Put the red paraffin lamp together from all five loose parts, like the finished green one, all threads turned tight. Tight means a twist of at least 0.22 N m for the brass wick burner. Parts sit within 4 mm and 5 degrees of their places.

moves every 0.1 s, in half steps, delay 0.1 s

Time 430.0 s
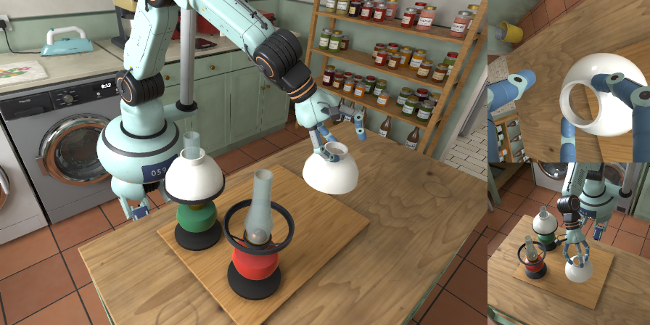C536 R556586391563577489425564519065t500452647i532518647m468517646e453515456

R444400451495522504500
R442406447495522504500
R438412443495522503500
R434420438495522503500
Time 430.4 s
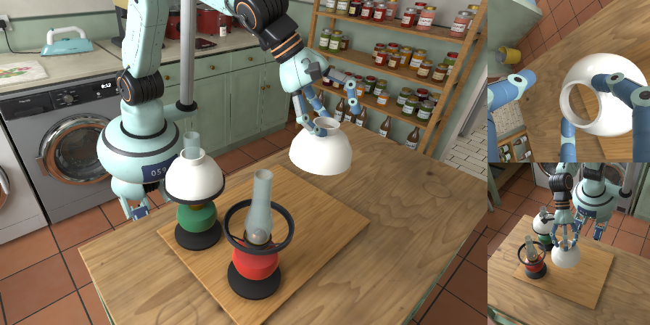C536 R543565379558578476428563529065t500452647i532518647m468517646e446511459

R433434436496524502500
R432452435496526502500
R431474437498526501500
R432500439500526500500
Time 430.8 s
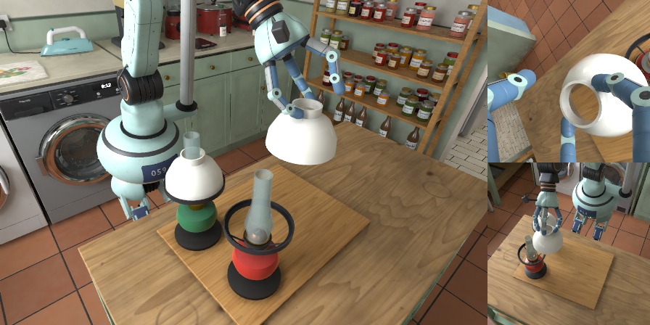C536 R528552365552577464434563541065t500452647i532518647m468517646e443511457

R435526442502526499500
R443558449503524496500
R455584459503522496500
R474588477501514497500
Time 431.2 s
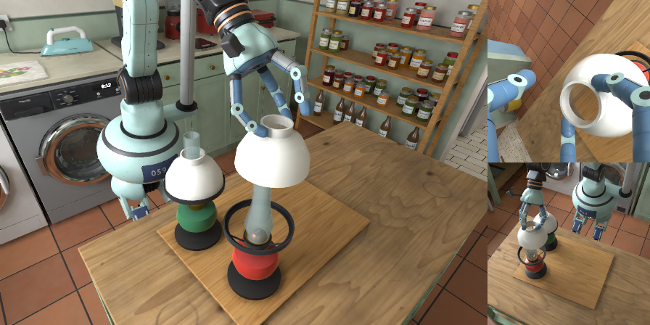C536 R514561353546577456444564553065t500452647i532518647m468517646e441511455

R490582493
R497564499
R500548500
R500538500
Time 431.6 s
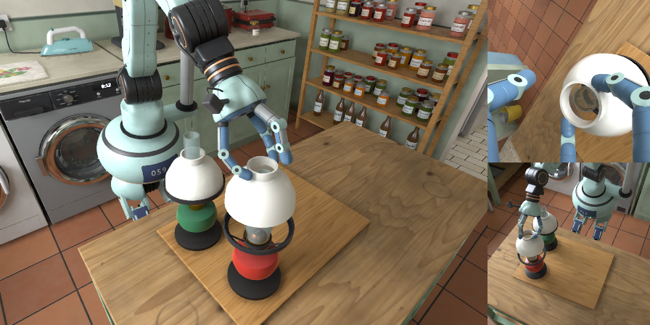C536 R512577351545577454447564556065t500452647i532518647m468517646e442512454

R501538502
R501534502
R500528500
R500516500
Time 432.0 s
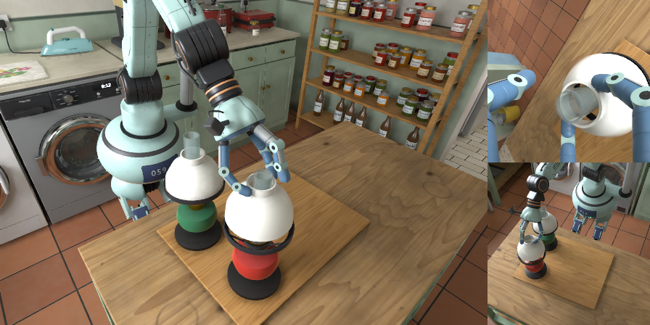C536 R512585351545577454447564556065t500452647i532518647m468517646e443513453

hold
hold
hold
R500502500
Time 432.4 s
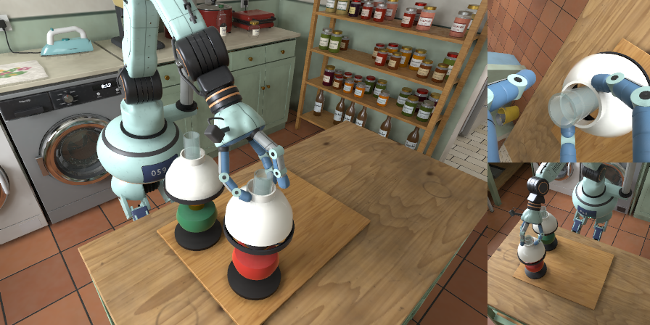C536 R512586351545577454447564556065t500452647i532518647m468517646e443513452

R500506500
R500510500
R500510500
R500510500
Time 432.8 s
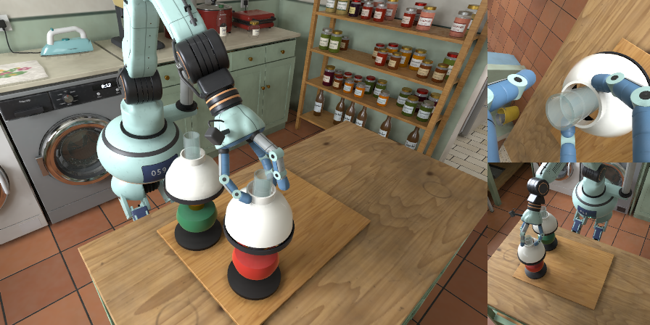C536 R512588351545577454447564556065t500452647i532518647m468517646e443513452

R500510500
R500510500
R498508501
R498504501
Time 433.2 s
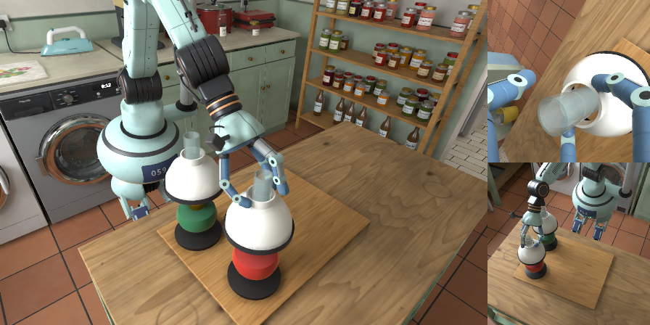C536 R512591351545577454447564556065t500452647i532518647m467517646e444514451

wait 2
Ri500501500m501500500
R500496500i500501500m500500501
R500486500t500498500i502501500m499501500
R500474500t500495500i503502500m497502500
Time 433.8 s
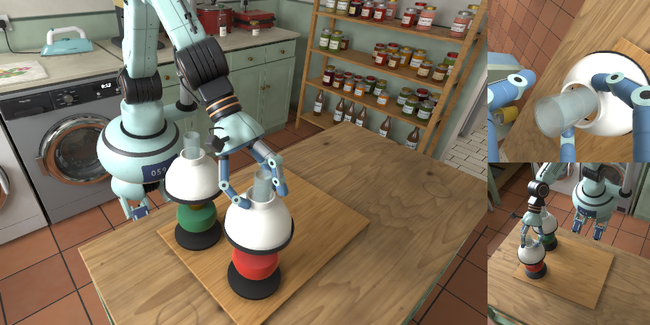C536 R512590351545577455447564556067t500452647i533518647m466518647e443513452

R500466500t500489500i514508500m487508499
R499464503t500486500i519512500m482512500
R497460508t500493500i515510500m486510500
R490460516t500499500m493505500
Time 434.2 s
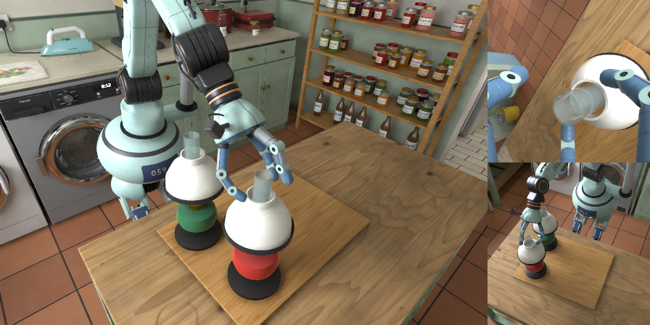C536 R512583351545577454447564556098t500439647i548527647m452527647e442512454

R478456532
R469454547
R461446558
R457442564
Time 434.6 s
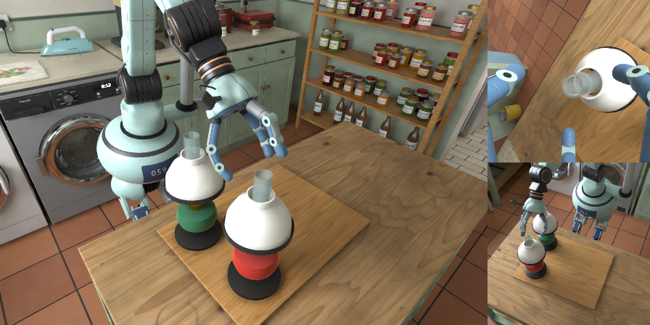C536 R506573359545577454447564555104t500440647i552530647m448529647e436506465

R465454552
R475468536
R486486518
R496496506
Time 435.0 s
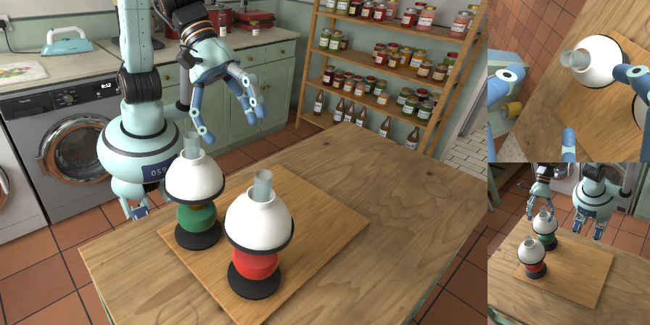C536 R500563369545577454447564555104t500440647i552530647m448529647e431503474

hold
hold
hold
hold
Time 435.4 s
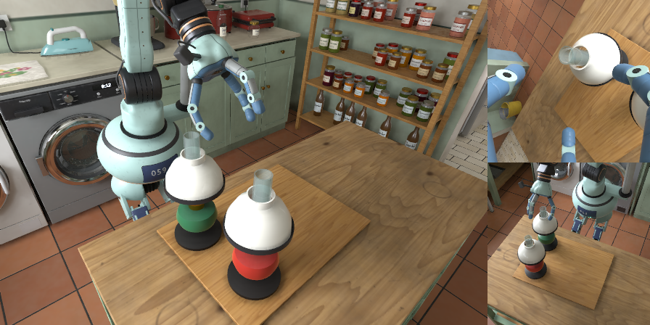C536 R500563369545577454447564556104t500440647i552530647m448530647e431503474

hold
hold
hold
hold
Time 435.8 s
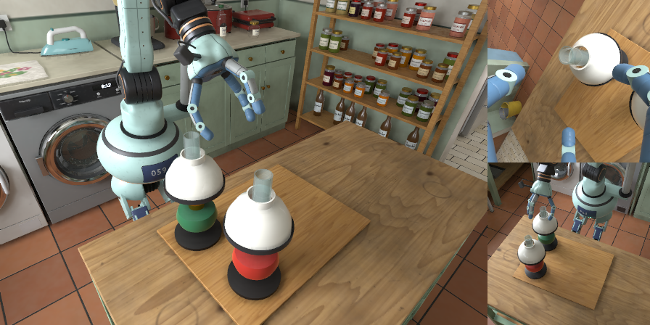C536 R500563369545577454447564556104t500440647i552530647m448530647e431503474

hold
hold
hold
hold
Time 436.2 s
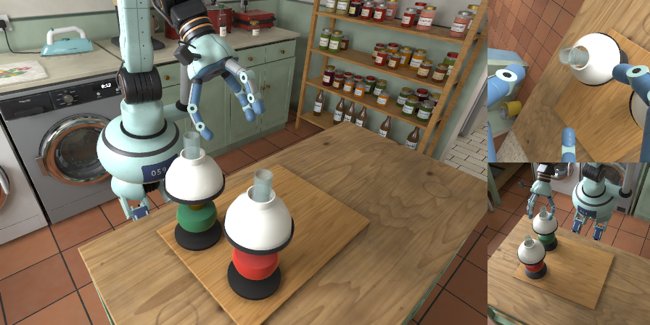C536 R500563369545577454447564556104t500440647i552530647m448529647e431503474

done
